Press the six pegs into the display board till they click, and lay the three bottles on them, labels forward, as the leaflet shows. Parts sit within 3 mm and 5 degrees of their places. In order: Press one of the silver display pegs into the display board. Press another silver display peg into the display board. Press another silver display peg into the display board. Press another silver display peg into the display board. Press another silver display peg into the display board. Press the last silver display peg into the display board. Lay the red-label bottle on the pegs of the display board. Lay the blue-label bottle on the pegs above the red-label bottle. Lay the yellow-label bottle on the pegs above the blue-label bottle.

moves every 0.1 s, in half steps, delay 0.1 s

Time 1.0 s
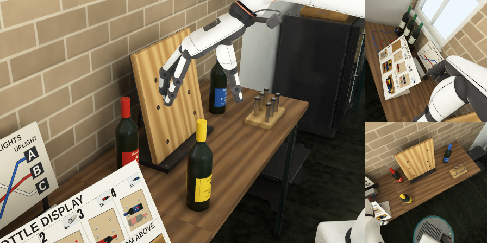C528 R511611494500600499400500491136t521485675i530648677m506649678r482650673l460647646e637567464

hold
E490503
E466512
E433523
E401535
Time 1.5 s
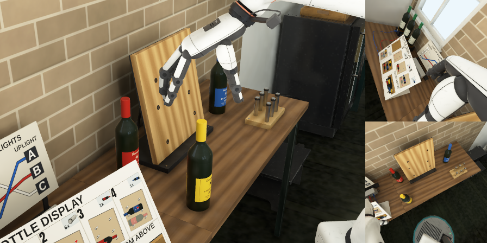C528 R511611494500600499400500491136t521485675i530648677m506649678r482650673l460647646e637567464

E378543
E370546
E379542
E402534
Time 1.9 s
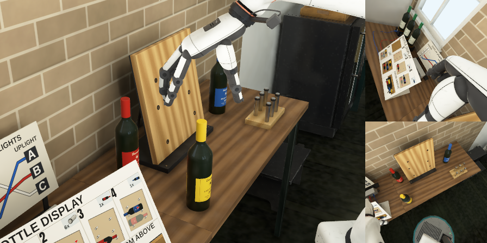C528 R511611494500600499400500491136t521485675i530648677m506649678r482650673l460647646e637567464

E437522
hold
hold
hold
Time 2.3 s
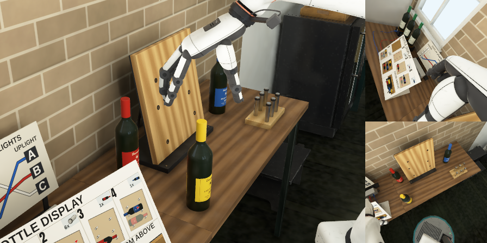C528 R511611494500600499400500491136t521485675i530648677m506649678r482650673l460647646e637567464

hold
hold
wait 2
B498498500
B493493500
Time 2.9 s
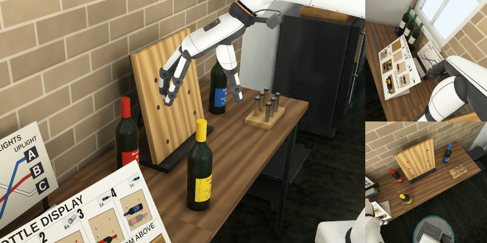C528 R512611494500600500400500491136t521485675i530648677m506649678r482650673l460647646e637567464

B486487500
B480482500
B474477500
B469471499
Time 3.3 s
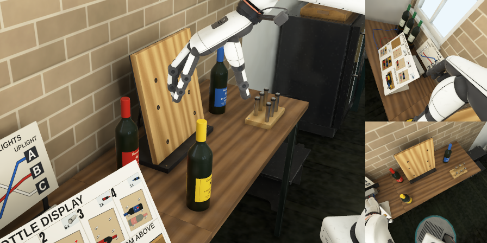C528 R521611504501600500400501491136t521485675i530648677m506649678r482650673l460647646e645567473

R503498503 B464467499
B460463500
B457460500
B453457499
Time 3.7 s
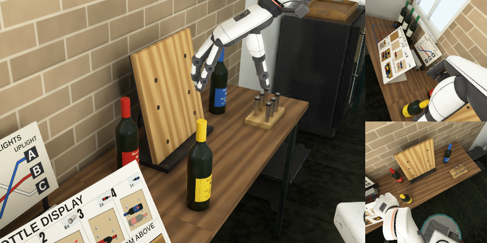C528 R535611520501600500400501491136t521485675i530648677m506649678r482650673l460647646e660567490

B451456499
B450454499
B449453499
B449453500
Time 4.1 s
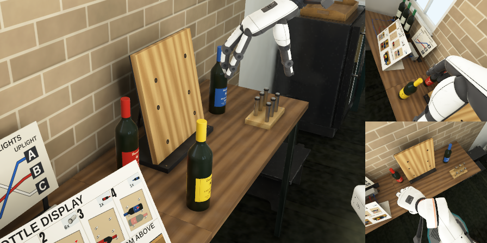C528 R555610543500600500400500492136t521485675i530648677m506649678r482650673l460647646e681567512

B449453500
B451455499
B454458499
B457460499
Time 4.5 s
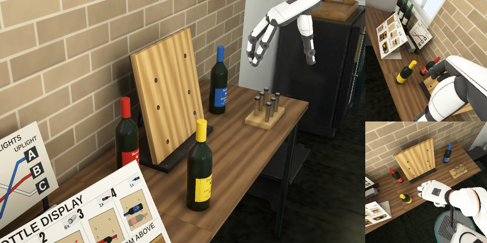C528 R575610565500600499400500492136t521484675i530648677m506649678r482650673l460647646e700567534

B460464500
B464467500
B470472500
B475477499
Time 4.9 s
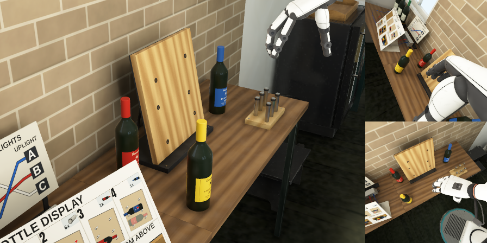C528 R590610581500600499400500492136t521484675i530648677m506649678r482650673l460647646e715567550

B481483499
B487488500
B493494500
hold
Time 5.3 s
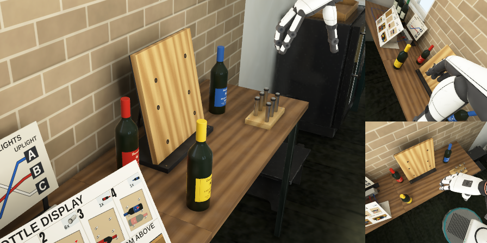C528 R596610588500600499400500492136t521484675i530648677m506649678r482650673l460647646e721567556

hold
hold
hold
E502499
E515497
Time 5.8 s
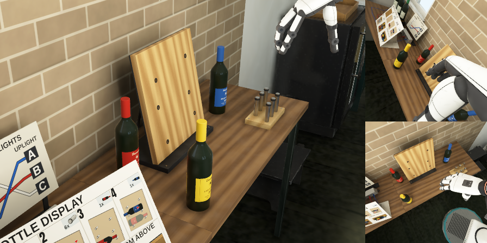C528 R595611587500600499400500492136t521484675i530648677m506649678r482650673l460647646e721567556

E539492
E569485
E600478
E626473
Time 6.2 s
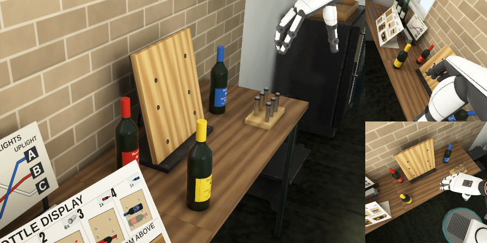C528 R595610587500600499400500492136t521484675i530648677m506649678r482650673l460647646e721567556

E644469
E653468
E654467
E645469
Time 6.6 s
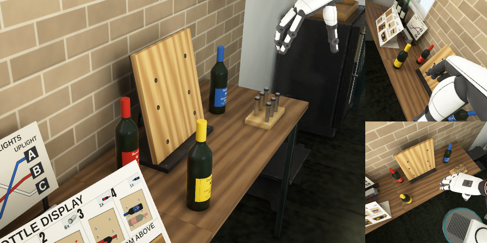C528 R595611587500600499400500492136t521484675i530648677m506649678r482650673l460647646e721567556

E627473
E601479
E568486
hold
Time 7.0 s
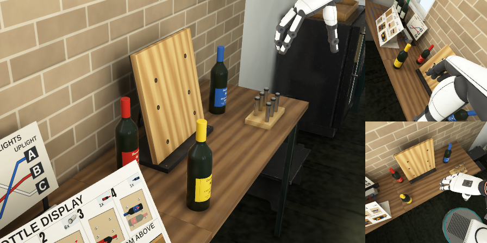C528 R595611587500600499400500492136t521484675i530648677m506649678r482650673l460647646e721567556

hold
hold
hold
hold
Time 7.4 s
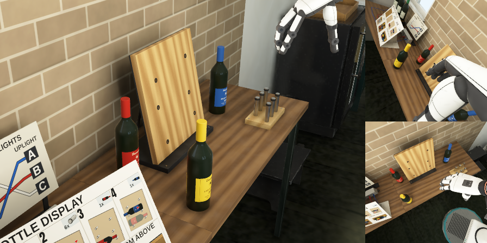C528 R595611587500600499400500492136t521484675i530648677m506649678r482650673l460647646e721567556

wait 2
B502497500
B510489500
B520477500
B528467500
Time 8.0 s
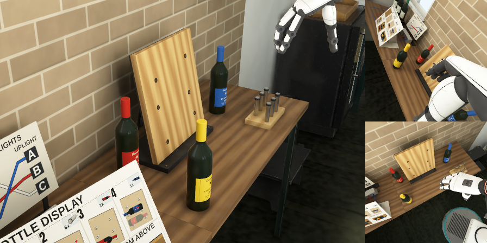C528 R593610589500600500400500492136t521484675i530648677m506649678r482650673l460647646e716567560

B533462500
B532463500
B526469500
B517480500
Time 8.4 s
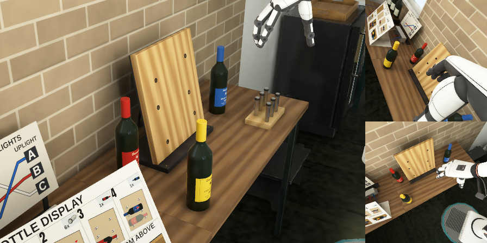C528 R577611605501600499400501492136t521484675i530648677m506649678r482650673l460647646e701567575

B507492500
hold
hold
hold
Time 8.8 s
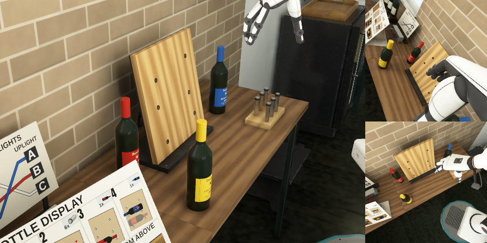C528 R574610608501600499400500492136t521484675i530648677m506649678r482650673l460647646e700567577

hold
hold
hold
hold
Ri501500500r500497501
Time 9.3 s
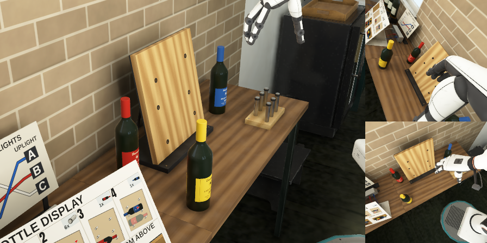C528 R574611608500600499400500492136t521484675i530648677m506649678r482649673l460647646e699567577

Ri502500500m501500500r500465500l501486506
Ri503500500m502500500r501423476l505444506
Rm503500500r503416439l510413476
Ri502500500r504446424l508427440
Rl505464437
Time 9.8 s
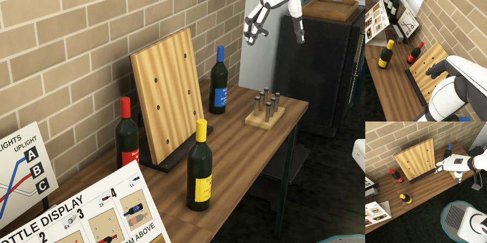C528 R574610608500600499400500492136t521484675i533648677m508649678r484563632l467572640e700567577

Rl501496461
Rr500501495l500501488
R501502502t500503501i500494501m500497500r500500498l501501495
R503510512t500509501i500488501m500491500
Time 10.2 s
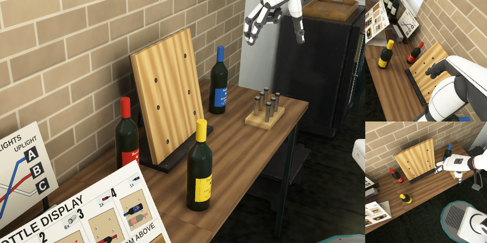C528 R574611608500600500400500492136t521484675i534648677m509649678r486557595l469555587e700567577

R507520521500502500500t500511501i500486500m500488500
R509530531t500511500i500489500m500488500
R510538539499504503500t500511500i500489500m500488500
R512546547t500512500i500487500m500488500
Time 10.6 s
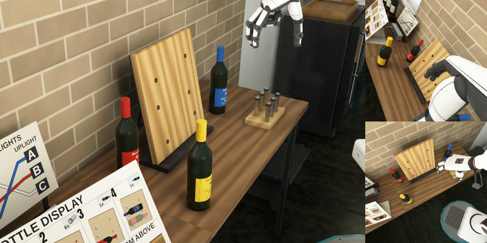C528 R576616613500600499400500493115t522497676i534632678m509636678r486557594l470555585e699567576

R514550553501504502500t500514500i500488500m500488500
R516554556501506502500t500513500i500488500m500488500
R516556556501506502500t500512500i500488500m500488500
R516556556501504502500t500511500i500488500m500488500
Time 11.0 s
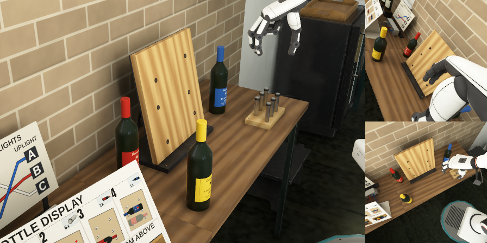C528 R578627625498600498400498497084t522513677i534616678m509620678r486557594l470555585e698567575

R516558556501504502500t500510500i500488500m500488500
R515556556502506504500t500510500i500488500m500488500
R517558556503506503500t500509500i500488500m500488500
R517558556503506501500t500509500i500495500m500488500
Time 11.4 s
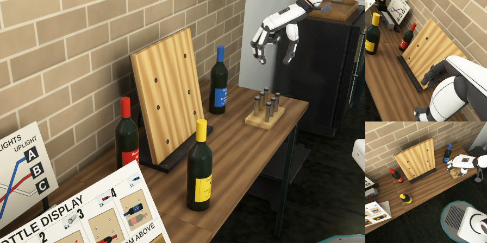C528 R581640637496600498400496500056t522526677i534601678m509605678r486557594l470555585e694566576

R517556554501506502500t500510500i500495500m500495500
R517556554502506504500t500509500m500495500
R517558556503506503500t500502499i500495499m500498499r500500499
R517558554503506503500t501511497i499493498m500491497r500501496l500501497
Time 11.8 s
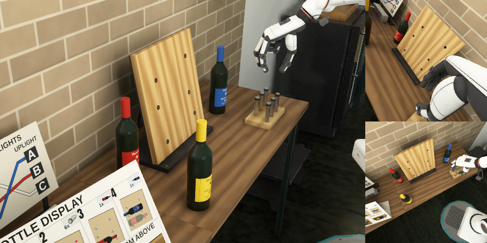C528 R585654651494600499400494505036t522537676i534594678m509595678r486557594l470555585e688566581

R516558552501506502500t500499500i500501500m501500500r500501500l500501500
R518558551501506502500t500507499i500498500m500498500r500500499l500500499
R518560551503506503500t499496502i501504501m500503502r500500502l500499502
R517562549503508503500t500501500i500499500m500499500l500499500
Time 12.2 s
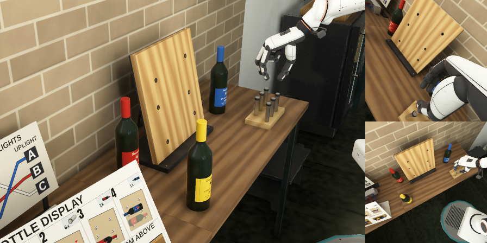C528 R589667663492600500401492509029t522541675i534591677m509593677r486557592l470556584e683566588

R515562546t500497501i500503501m500501501l501500501
R515560539503504501500r500500501
R512556532503506501500
R509550520
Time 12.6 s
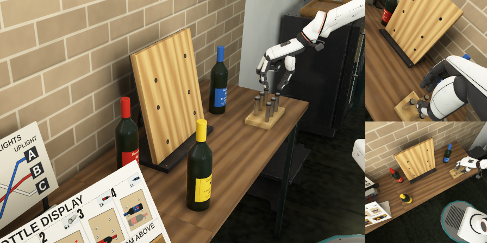C528 R592681672491600500401491514034t522539676i534594678m509594678r486557594l470556584e678568597

R507542510503502501500
R503530503
R502520499
R501510497
